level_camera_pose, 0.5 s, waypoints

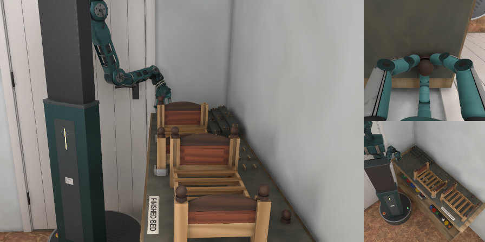R -99 549 1910, 0 100 0, -90 0 44, 23, tips 0 -18 152, 18 10 152, -17 10 152. Base. Camera 580, 1 30 95, 100 -2 0
R475637727500600500410500544023t500500500i500500500m500500500 B500500500

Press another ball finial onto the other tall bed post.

R475637727500600500410500544003t500517492i480489489m520489489
